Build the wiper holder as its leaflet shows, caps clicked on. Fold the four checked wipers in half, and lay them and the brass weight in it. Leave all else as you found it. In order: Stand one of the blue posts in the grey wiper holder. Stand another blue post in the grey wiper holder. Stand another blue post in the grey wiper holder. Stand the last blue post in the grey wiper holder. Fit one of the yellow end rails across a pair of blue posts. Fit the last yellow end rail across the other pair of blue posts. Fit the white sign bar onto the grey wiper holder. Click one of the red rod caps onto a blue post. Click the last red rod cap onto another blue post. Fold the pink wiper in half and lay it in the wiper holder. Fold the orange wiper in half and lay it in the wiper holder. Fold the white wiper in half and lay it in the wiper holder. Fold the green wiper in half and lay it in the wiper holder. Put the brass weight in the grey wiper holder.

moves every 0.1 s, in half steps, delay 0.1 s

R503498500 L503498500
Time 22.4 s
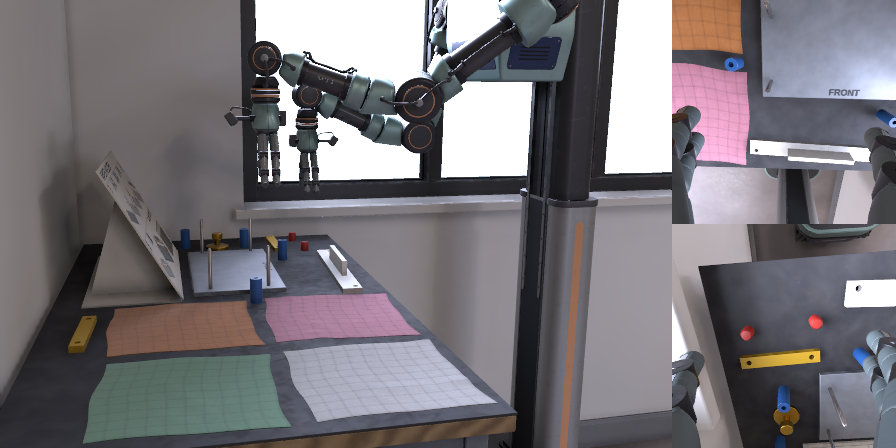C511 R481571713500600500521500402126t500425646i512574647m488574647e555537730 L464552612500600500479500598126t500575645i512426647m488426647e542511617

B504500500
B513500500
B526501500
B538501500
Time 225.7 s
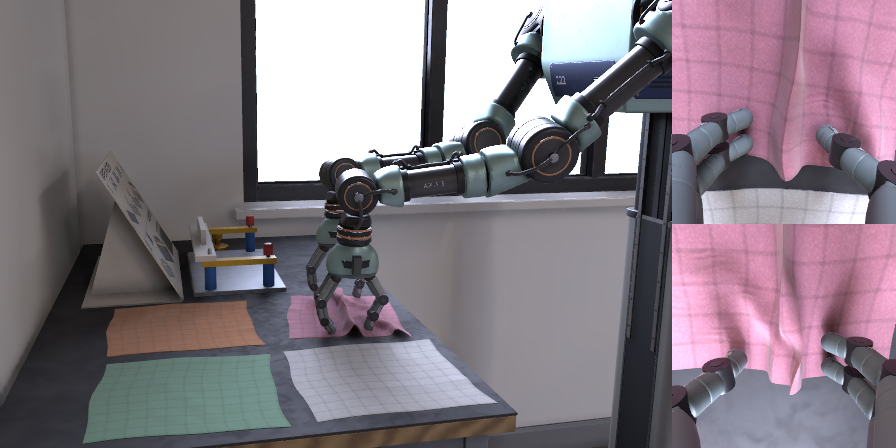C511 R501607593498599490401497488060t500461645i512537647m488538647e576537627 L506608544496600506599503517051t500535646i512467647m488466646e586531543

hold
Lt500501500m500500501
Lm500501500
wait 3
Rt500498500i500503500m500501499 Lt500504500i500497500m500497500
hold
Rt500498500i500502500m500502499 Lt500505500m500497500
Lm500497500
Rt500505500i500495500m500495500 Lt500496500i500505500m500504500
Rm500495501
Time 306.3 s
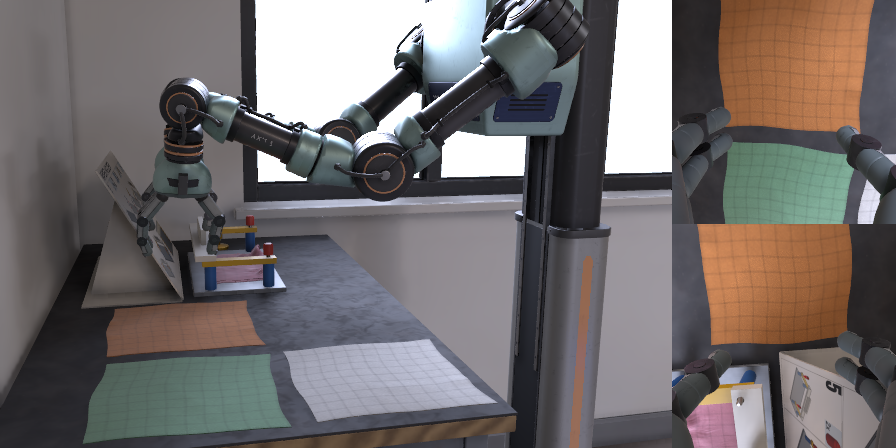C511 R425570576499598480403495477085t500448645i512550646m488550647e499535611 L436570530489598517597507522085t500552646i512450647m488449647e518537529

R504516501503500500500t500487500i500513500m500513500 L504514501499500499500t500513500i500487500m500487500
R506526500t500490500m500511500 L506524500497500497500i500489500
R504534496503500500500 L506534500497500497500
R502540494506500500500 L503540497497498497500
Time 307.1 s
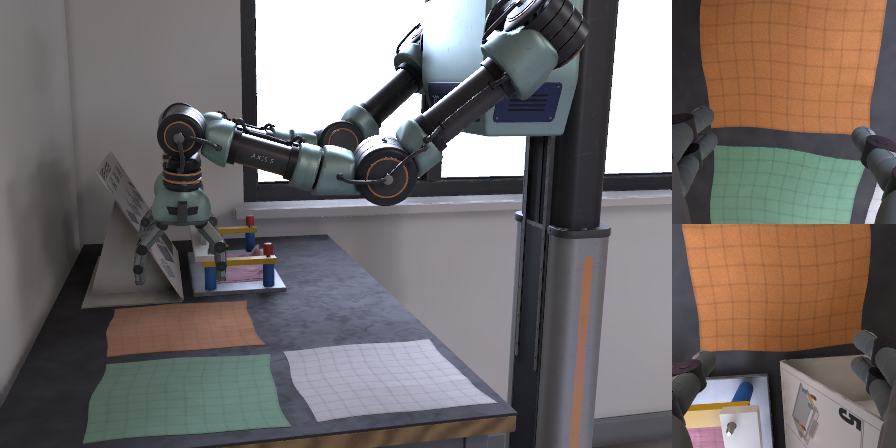C511 R426583574500599485403497477111t500435645i512563647m488564647e500536610 L436583529492599514597504523111t500565646i512436647m488437647e519538528

R505546497 L504544498497500497500
R503544497504500501500 L503544497497498497500
R503544497504500501500 L504544498497498497500
R504544498504500501500 L504544498496500499500
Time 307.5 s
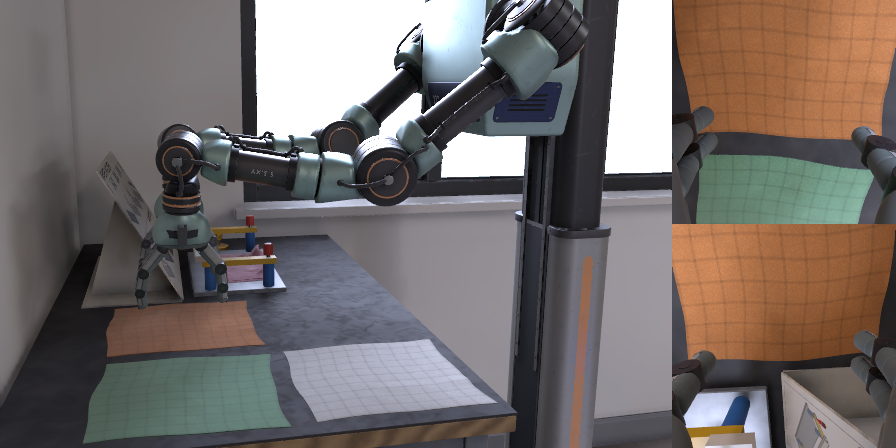C511 R426592574501599488403498477111t500435645i512563647m488564647e500536609 L437592528495599511597502523111t500565646i512436647m488437647e519538528

R503542500503500500500 L504544498
R501540501503500500500 L503542500497500500500
R501536501504500501500 L501536501497500500500
R504530501 L501528501497500500500
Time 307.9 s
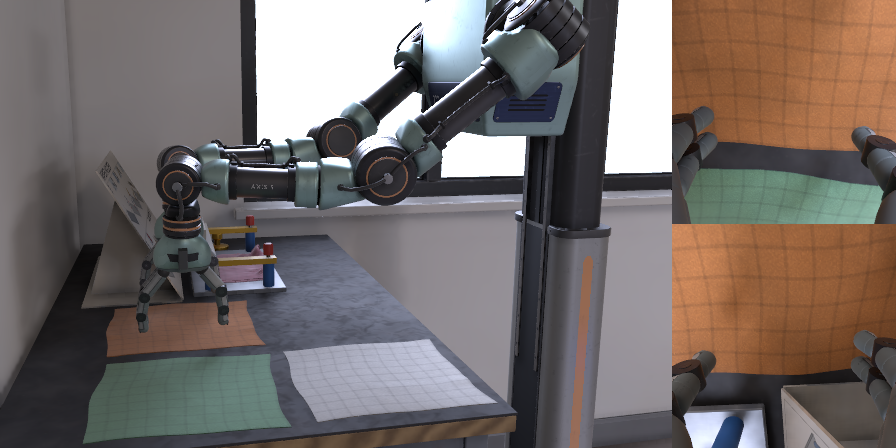C511 R426602573501600491403499476111t500435645i512563647m488564647e499534609 L437602528496600509597501523111t500565646i512436647m488437647e519538528

R504522501 L501520501
L503510500
L503502500500500500500
hold
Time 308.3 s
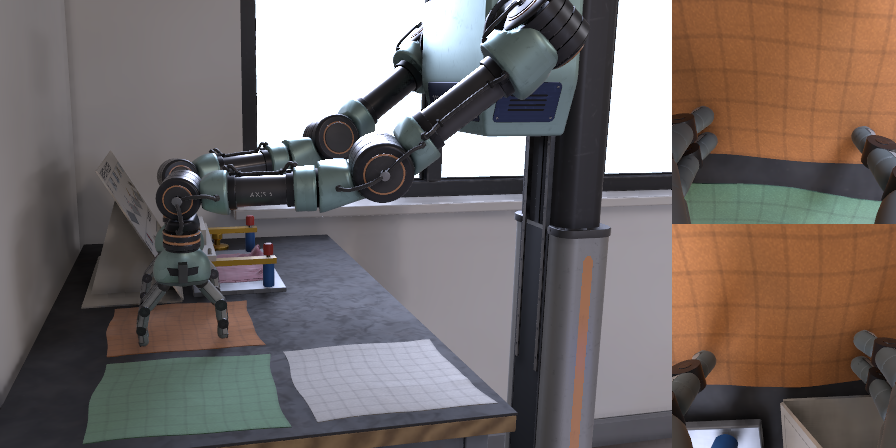C511 R426607573501600492403499476111t500435645i512563647m488564647e498533609 L437607528497600508597501523111t500565646i512436647m488437647e518537527

R504498501
hold
hold
hold
R504498501
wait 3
R504498501 L504498501
R503502500 L504502501
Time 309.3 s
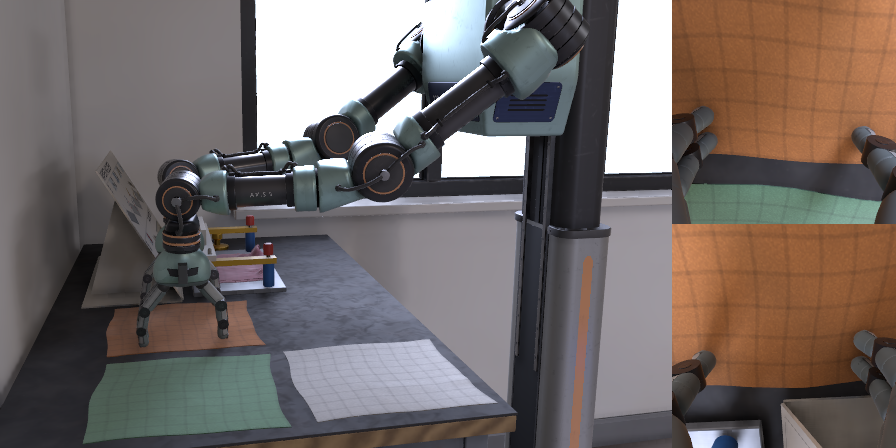C511 R426607573500600492403499476111t500435645i512563647m488564647e498533609 L437607528497600508597501523111t500565646i512436647m488437647e518537527

R503504500 L504504501
R501504501 L501504501
R503504503 L501504501
R503506503 L501504501
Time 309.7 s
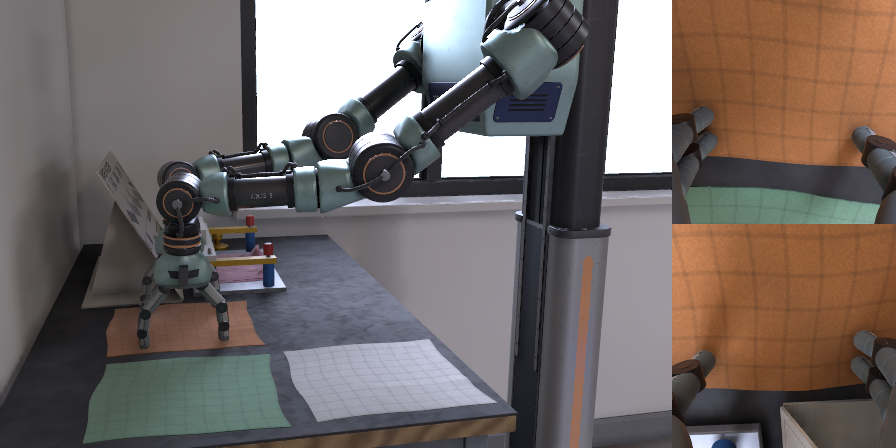C511 R426608573501600492403499476112t500435645i512563647m488564647e497532609 L437608528497600508597501523111t500565646i512436647m488437647e518537527

L501506501
Lm500499500
hold
Lm500498499
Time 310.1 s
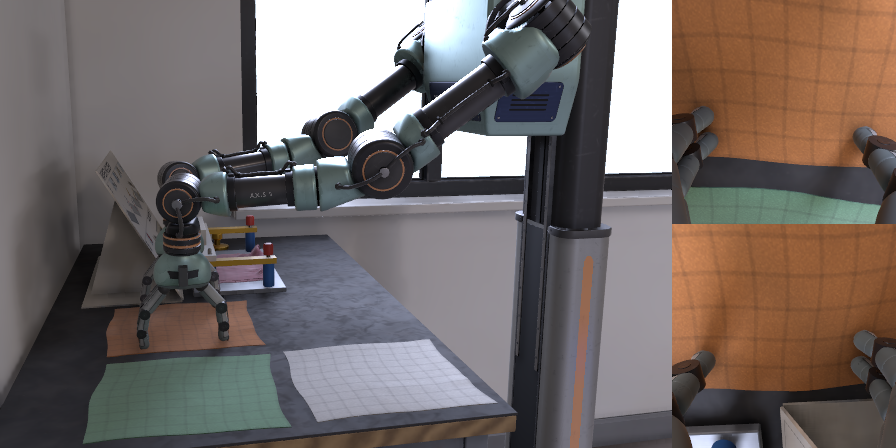C511 R426608573500600492403498476112t500435645i512563647m488564647e497531609 L437608528497600508597502523112t500566645i512436647m488437647e517536527

hold
Lm500497499
L504504501
Rt500501501 Lt500498501
hold
Rm500501499 Lt500498500m500498500
Rt500505501i500497501m500498500 Lt500496501i500502500m500504501
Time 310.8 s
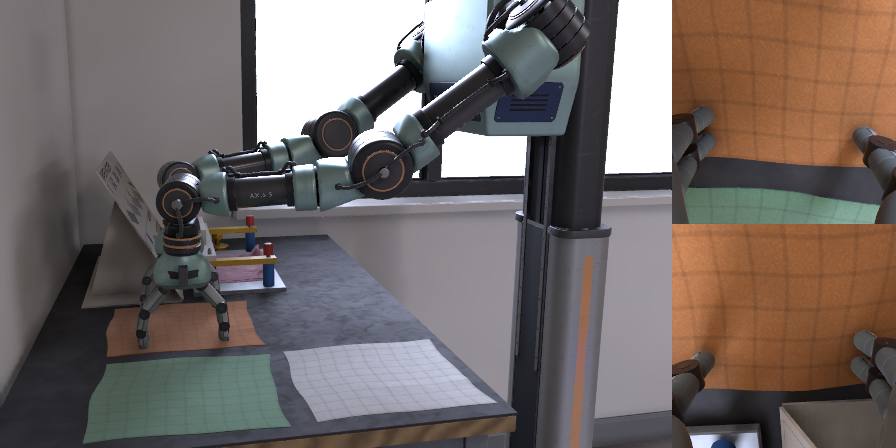C511 R426608573500600492403499476112t500434645i512563647m488563647e497531609 L437608528497600508597501523112t500565646i512436647m488436646e517536527

R506504502t500511501i500492501m500493501 Lt500488502i500508501m500510502
Rt500518502i500487502m500488502 L501506501t500481502i500514502m500516502
Rt500519502i500488502m500486503 Lt500478502i500514502m500517502
R501506501t500526501i500484501m500479502 L503506500t500470500i500518501m500523501
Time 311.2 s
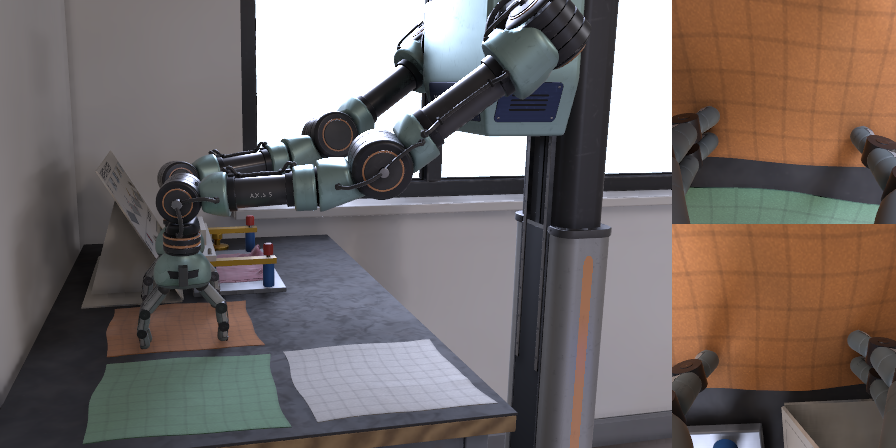C511 R426608573501600492403499476103t500439646i512557648m488562647e497531609 L437608528497600508597501523104t500562646i512443648m488439647e517536527

Rt500522500 Li500514500m500520501
Rt500528497i500484498m500477499 L501508499t500476498i500513499m500520500
R500508503t500521497 L501508499t500486498i500508498m500515499
R503506503t500511497i500493498m500485498 Lt500494498i500503498m500511498
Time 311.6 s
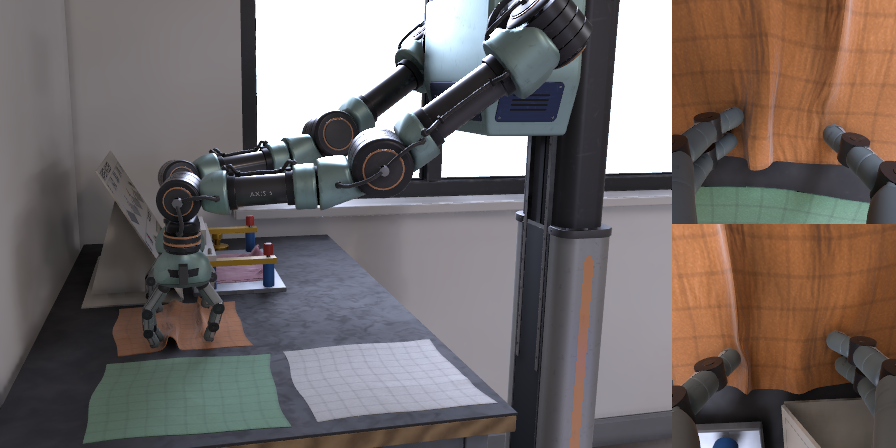C511 R426607573500600492403498476069t500459647i512540648m488549648e497531609 L437608528496600508597502523063t500537646i512461648m488454648e517535527

Rt500510497i500489497m500480497 L510506501t500509500i500493499m500501499
Rt500504499i500492498m500483498 Lt500520501i500484500m500492500
Rt500502500i500495499m500487499 Lt500523501i500483500m500489500
R509504502t500499501i500498501m500491500 Lt500522500m500489500
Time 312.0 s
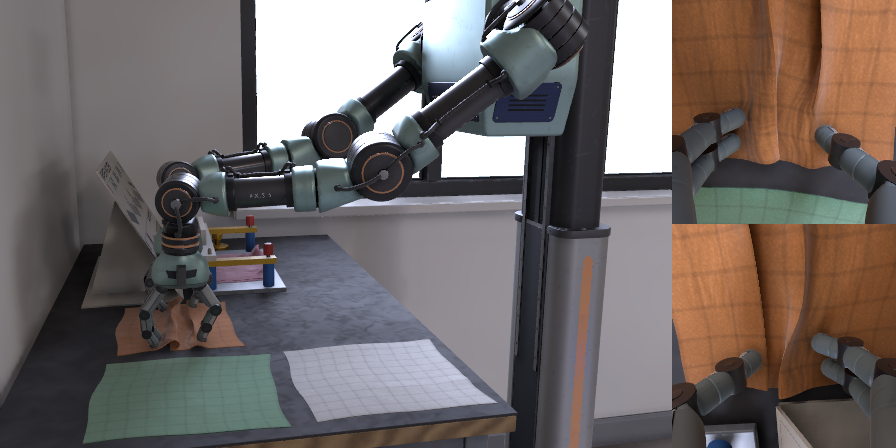C511 R425608573499600492403498476040t500475643i512528645m488535646e497532609 L436608528496600508597502523062t500536645i512458647m488456647e518536527

R509506502m500494500 Lt500519498m500491499
R509506502t500498501i500500501m500495501 Lt500514498m500493499
Lt500509499
L503504500t500501500m500494500
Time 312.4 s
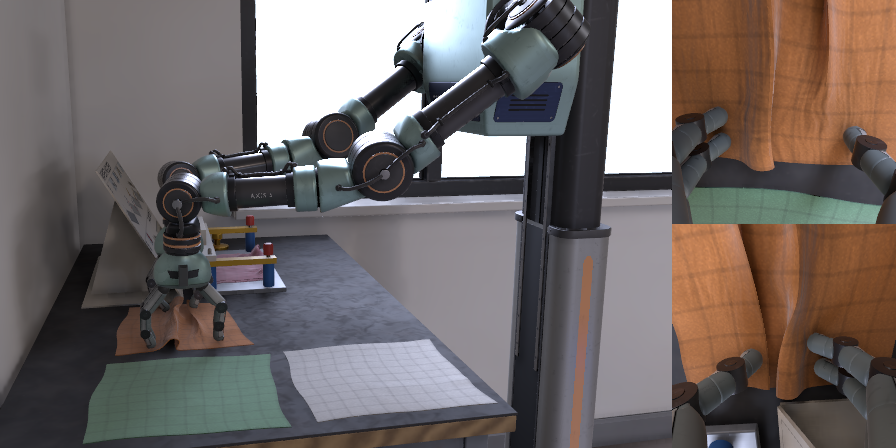C511 R425608573499600492403497476039t500474644i512527646m488533646e497532609 L437608528496600508597502523095t500559645i512447647m488448646e518536527

Ri500501500m500496500 Lt500494501m500494500
Rt500497501i500503500m500498500 Lt500489501i500502500m500502500
Rt500488502i500511501m500506501 L503506500t500482501i500508500m500509500
Rt500479501i500520501m500515501 Lt500474500i500515500m500516500
